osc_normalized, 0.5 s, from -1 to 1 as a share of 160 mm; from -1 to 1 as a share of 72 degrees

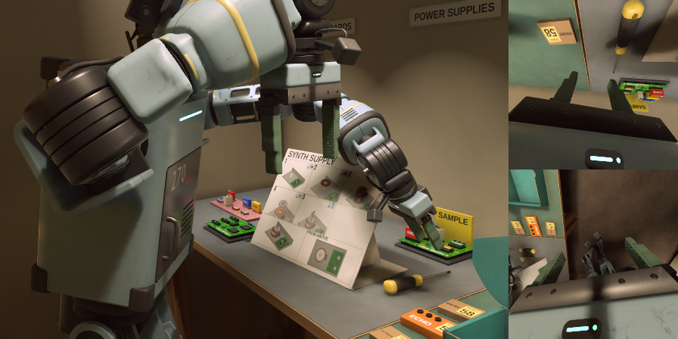R 368 -370 394, 0 0 -100, -57 -82 0, 110. L 602 49 133, 46 20 -86, -40 92 0, 56. Base. Camera 409 -1051 518, -15 97 -20, 99 15 -5

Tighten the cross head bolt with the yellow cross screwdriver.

[0.000, 0.000, 0.000, 0.000, 0.000, 0.000, -1.00, -0.072, 0.123, -0.365, 0.067, -0.097, 0.195, -0.01, 0.000, 0.000, 0.000]
